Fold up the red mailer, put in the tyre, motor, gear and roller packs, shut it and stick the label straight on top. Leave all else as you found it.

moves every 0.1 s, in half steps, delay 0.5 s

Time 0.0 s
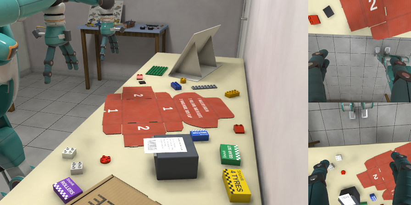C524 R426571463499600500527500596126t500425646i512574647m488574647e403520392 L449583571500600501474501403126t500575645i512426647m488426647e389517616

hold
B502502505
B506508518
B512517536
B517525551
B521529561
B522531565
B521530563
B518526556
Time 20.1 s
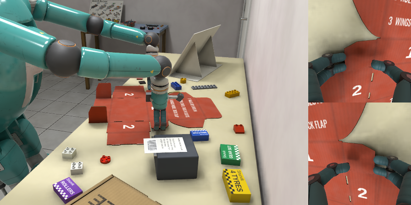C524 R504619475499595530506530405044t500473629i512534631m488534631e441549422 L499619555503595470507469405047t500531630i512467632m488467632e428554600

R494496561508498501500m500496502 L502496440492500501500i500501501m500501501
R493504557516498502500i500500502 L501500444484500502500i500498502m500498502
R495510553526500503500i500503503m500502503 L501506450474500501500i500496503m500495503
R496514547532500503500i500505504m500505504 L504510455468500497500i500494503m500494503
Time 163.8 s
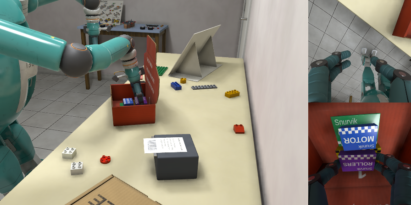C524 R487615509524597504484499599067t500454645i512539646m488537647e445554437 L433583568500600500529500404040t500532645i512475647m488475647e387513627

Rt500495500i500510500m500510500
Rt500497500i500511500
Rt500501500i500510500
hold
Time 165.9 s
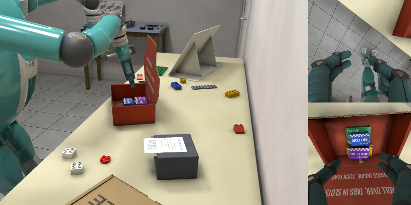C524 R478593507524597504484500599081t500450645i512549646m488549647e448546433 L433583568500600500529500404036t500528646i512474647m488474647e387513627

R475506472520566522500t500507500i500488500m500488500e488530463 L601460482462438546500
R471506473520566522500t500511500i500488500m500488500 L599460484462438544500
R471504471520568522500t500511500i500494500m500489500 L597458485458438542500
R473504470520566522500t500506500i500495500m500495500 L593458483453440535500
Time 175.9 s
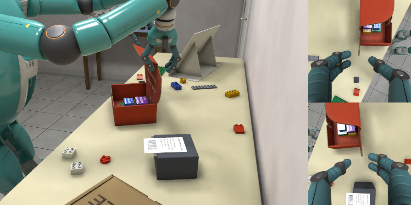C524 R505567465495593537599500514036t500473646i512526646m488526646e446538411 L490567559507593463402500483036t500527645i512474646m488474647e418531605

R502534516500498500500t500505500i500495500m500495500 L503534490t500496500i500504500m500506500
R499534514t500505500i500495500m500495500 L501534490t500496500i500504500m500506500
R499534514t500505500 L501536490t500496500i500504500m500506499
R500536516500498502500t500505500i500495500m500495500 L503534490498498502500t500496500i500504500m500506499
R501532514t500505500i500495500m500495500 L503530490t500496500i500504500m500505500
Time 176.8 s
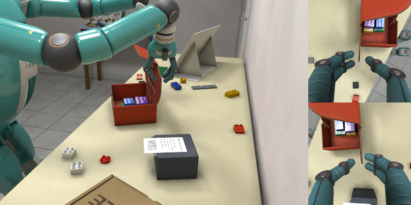C524 R505578470494593537599500516018t500483645i512517646m488518646e445544414 L490579555507593463402500482020t500520645i512482646m488484647e418537604

Rt500505500i500495500m500495500 Lt500496500i500504500m500504500
R498500500500504500500t500504500i500495500m500495500 L498500500500496500500t500496500i500504500m500505500
R484500498500528500500t500504498i500497499m500497499 L489500495500472500500t500496500i500504500
R470502497500556500500t500513493i500490495m500490495 L479502488502448500500t500501500i500504500m500500499
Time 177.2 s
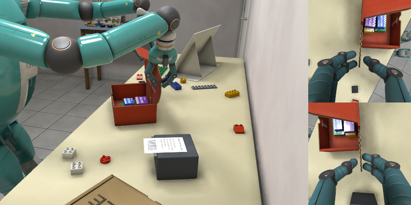C524 R505582471493593537599501517007t500488646i512512647m488512647e445545415 L491582554507593463402499481011t500515645i512486646m488489646e418538603

R460502502500574500500t500522487i500483491m500483491 L470502479500432502500t500501500i500505500m500500499
R461502508500580500500t500524485i500482490m500480489 L471502471500428502500t500495498i500502499m500505498
R463500516500580500500i500483492m500478489 L479500468500426500500t500485494i500508496m500514495
R466500521502582500500t500523486i500485492e489516489 L482500464498424500500t500477488i500514492m500521490
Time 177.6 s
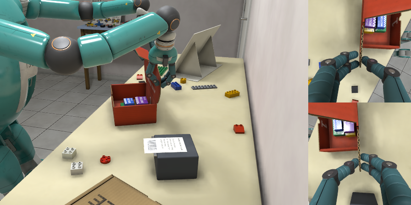C524 R505582471495593537599501513000t500492646i512509647m488509647e444547413 L490582554508593463403499478002t500511645i512490646m488493647e417539605

R471500529502582502500t500522487i500484492 L488500459498426500500t500477487i500515492m500526487
R475500535502580502500 L493500452498426502500t500479488i500516491
R482502538502578502500 L499502452498428502500i500518490m500522489
R488502539500576500500 L506502453500430500500i500520490m500520490
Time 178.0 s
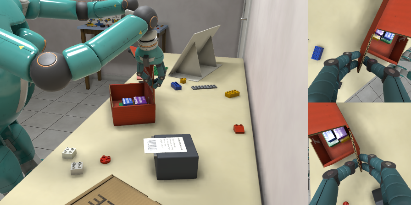C524 R497582472515593534592500460000t500494645i512506646m488510647e438555403 L485582550525593473425500434001t500511645i512495646m488490648e412538610

R494502539500570500500 L508502457500436500500i500521489
R497504532502560498500 L508504461500446498500
R486514517504536482500i500481490m500481490 L491514473500468482500
R468526503504512463500 L470528483503490466500i500523488m500518491
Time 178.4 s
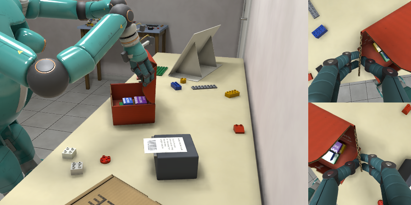C524 R491582477532593520554500416000t500494644i512507646m488509646e439557408 L483582543536593490471500404000t500508644i512493646m488495646e417539605

R459536496506502453500e463548451 L457538488506500455500
R461540496505498451500 L459544490506502453500
R471536495504494457500e454552460 L469544495506508459500
R479532494501490466500e449554469 L478540498509512467500e479528514
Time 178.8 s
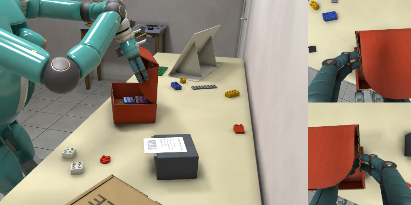C524 R489583484543590503507500400000t500494644i512508646m488508646e441560418 L484583536543590507517500401000t500508644i512491646m488496646e423540596

R483526494499490470500e449550475 L482536498509510473500e501480508
R487516495498492478500e460538486 L488530497506508483500e518444498
R496508498e476524496 L496522500503506494500e521440492
R502502502498498496500 Le513462493
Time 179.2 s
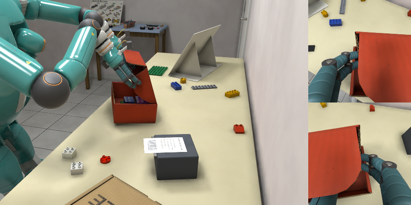C524 R482589483568573506507501400000t500494644i512508646m488508646e432571408 L476588534568573510517498401000t500508644i512492645m488496646e417549601

hold
hold
hold
Rt500517491i500485493m500486493
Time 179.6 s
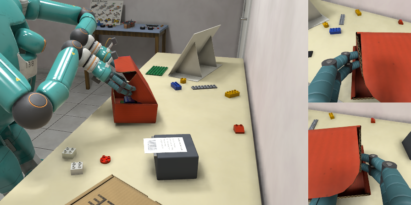C524 R478593481580559510513500401000t500494644i512508646m488508646e423580405 L472592534581558509511500401000t500508644i512492645m488496646e419541602

Rt500506497i500495498m500495498
Rt500499500i500501500m500501500
Rt500498500i500502500m500502500
R502498502t500497500i500503500m500503500
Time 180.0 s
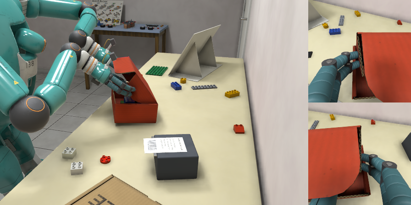C524 R478594481580559510513499401000t500494645i512508646m488508646e423580405 L472592534581558508510500401000t500508644i512492645m488496646e420539601

Rt500496499i500503499m500503499
Rt500487500i500511499m500512499 L506508499502500502500
Rt500479501i500520499m500522499
Rt500473501i500528499m500526499
Rt500471501i500529500m500535498
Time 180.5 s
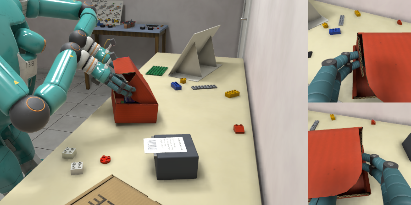C524 R478593482580559510513499401003t500492645i512512647m488511647e423580405 L472592534581558508510500400000t500508644i512492645m488495646e420539601

Rt500478500i500519500m500521500
Rm500510500
Ri500503500m500500501
hold
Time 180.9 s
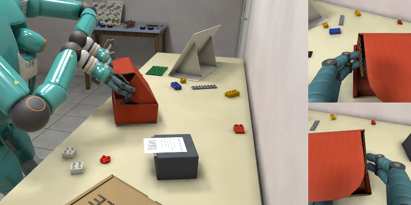C524 R478593482580559510513499401040t500473646i512529646m488529646e423580405 L472592534581558508510500401000t500508644i512493645m488495646e420539601

R498498496500498500500
R474478480496484504500e479504472
R454458460491468509500e472490438
R462454439486454517500e475454408
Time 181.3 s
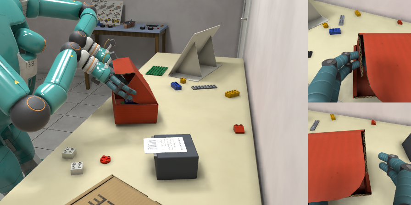C524 R478593482580559510513499401080t500451646i512548646m488549646e423580405 L472592534581558508510500401000t500508644i512493645m488495646e420539601

R483460425480448526500
R502458440481440530500
R513452467483434530500 L506508501
R520446494483430530500
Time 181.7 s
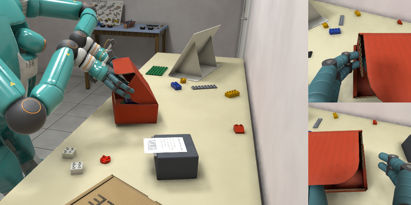C524 R472587476575563520529495405080t500451646i512548646m488548647e420579399 L472592534581558508510500401000t500508644i512493645m488495646e420539601

R526446516485426532500
R531448533487424533500 Li500520490
R533456549491424535500
R532474565495430535500
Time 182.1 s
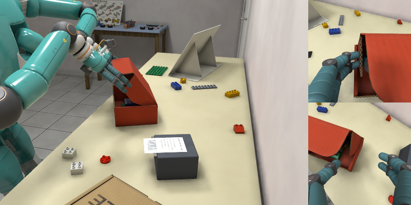C524 R471579466551578536565493424080t500451646i512548646m488548647e418560380 L472593534581558508510500400000t500508645i512493645m488495647e420539601

R533494575497442534500
R530510579497452534500e561470631
R524520580499458530500e546464626
R515530577500464524500e531460618
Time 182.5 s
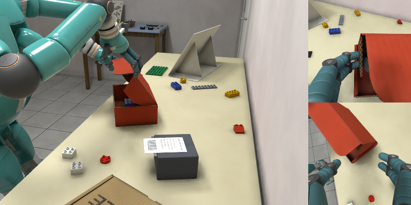C524 R476568472507589545595508469080t500451646i512548646m488548647e434547391 L472593534581558508510500400000t500508645i512494645m488495647e420539601

R496548567501478512500e513484575
R479562554500492500500e501516528
R479548528
R493518509
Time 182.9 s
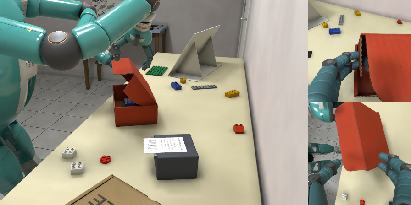C524 R482570491465585538593534510080t500451646i512548646m488548647e447540418 L472593534581558508510500400000t500508645i512494645m488495647e420539601

hold
hold
hold
hold
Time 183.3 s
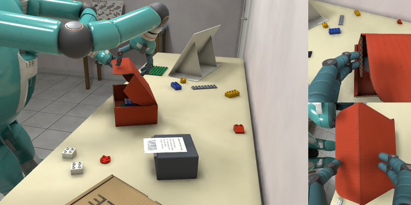C524 R478579501460585535591537517080t500451646i512548646m488548647e449540429 L472593534581558508510500400000t500508645i512494645m488495647e420539601

R502504500t500501500
hold
R502504500
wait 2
Rt500508500i500495500m500495500 Lt500488494i500511495m500511495
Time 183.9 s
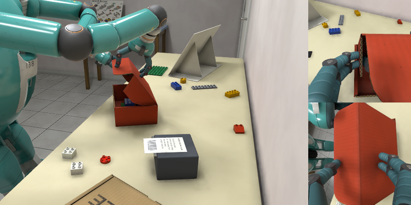C524 R478579501460585535592536517081t500450646i512548646m488548647e449540429 L472593534581558508510500400000t500508645i512494645m488495647e420539601

Rt500511500 Lt500499500i500501500m500501500
Ri500495500m500495500 Lt500501500i500499500m500499500
Rt500504500i500495500m500499500 Lt500502500i500497500m500497500
Rt500503500i500495500 Lt500503500i500497500m500497500
Rt500503500i500495500 Lt500507499i500493500m500490499
Rt500500499i500499500 Lt500516500i500484501m500483499
Rt500506500i500497500m500495500 Lt500517500m500482498
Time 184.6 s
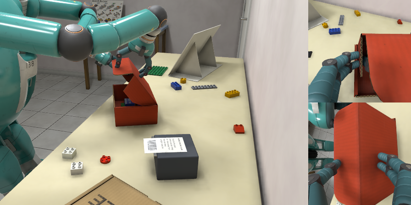C524 R478579501460584535592536517074t500453646i512544646m488546647e449540429 L472593534581558508510501400000t500510645i512492645m488494647e420539601

Lt500515500i500492501m500490500
Rt500507500i500496500m500494500 Lt500510500m500498501
Rm500493500 Lt500505500m500502501
Lt500502500
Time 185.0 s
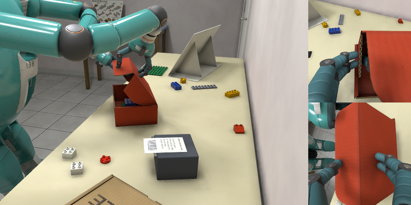C524 R478579501460585536592536517071t500454646i512539646m488546646e449540428 L473594534581559508510501400009t500514645i512488645m488488647e420540601

Rt500506500i500498500m500492500 Lt500499501
R500504500500500500500 Lt500497501
L484504504503502506500t500496501
L449512511506506518500t500495500
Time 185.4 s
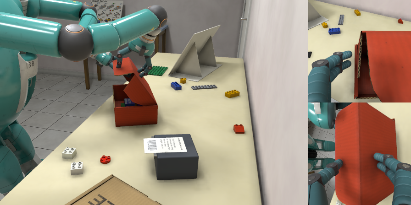C524 R478579501460585536592536517068t500456645i512536646m488546646e449540428 L473593534581558508510501400038t500532645i512477646m488476647e420539601

Rt500506500i500499500 L435512534505512528500t500495500
L455502573495518531500t500496500
L494496587483520534500
L535502573474516539500e420422566
L563504550468510539500e460440526
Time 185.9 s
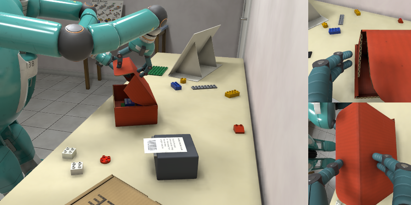C524 R479579501461585536592536517064t500458645i512535646m488545646e449540428 L470594535579561508508503400035t500529646i512477646m488477647e419539602

L574504537467506535500e492462503
L573508531471506533500e513492491
L573510525473506531500e527522483
Rt500500499i500501500m500495500 L575520511473506531500e545544467
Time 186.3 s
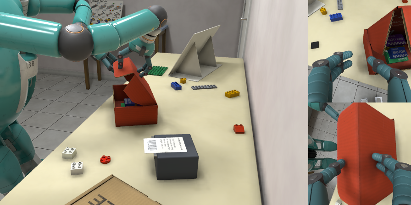C524 R479579501461585536592535517061t500461646i512534646m488544646e449540428 L464596549562578495496497400031t500525646i512477646m488477647e403525619

Rt500499500i500502500m500496500 L578532496475506529500
Rt500498500m500497500 L578544476480506524500
Rt500499500 L570554459486504519500
Rt500501500i500499500m500496500 L560552438489504515500
